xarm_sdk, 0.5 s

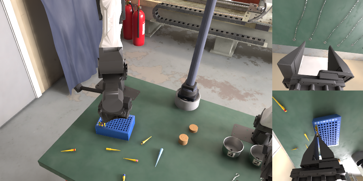R 295 -207 77, 0 1 -100, -97 -23 0, 6. L 398 296 120, -2 2 -100, 4 100 2, 75. Camera 767 165 730, -67 -35 -66, -46 89 0
right.set_servo_cartesian([295.4, -207.3, 77.3, -179.8, 0.7, -76.7])
right.set_gripper_position(68)
left.set_servo_cartesian([397.5, 295.7, 120.4, 178.8, -1.4, 177.6])
left.set_gripper_position(850)

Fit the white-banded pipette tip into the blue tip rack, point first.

right.set_servo_cartesian([296.2, -207.2, 59.0, -180.2, 0.4, -76.8])
right.set_gripper_position(52)
left.set_servo_cartesian([397.5, 295.5, 120.4, 178.8, -1.4, 177.5])
